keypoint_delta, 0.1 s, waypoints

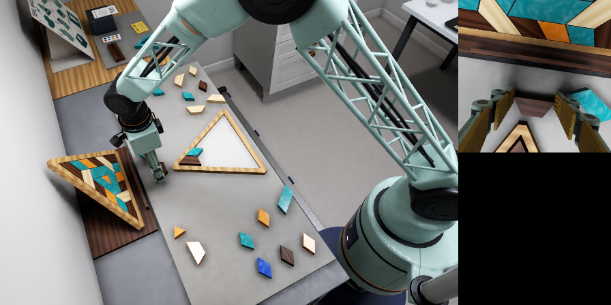R -261 883 570, 0 100 0, -46 0 89, 76. Base. Camera 926, -1 81 58, 100 1 0

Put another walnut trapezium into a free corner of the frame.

R491499492495500510505500490 B500500500
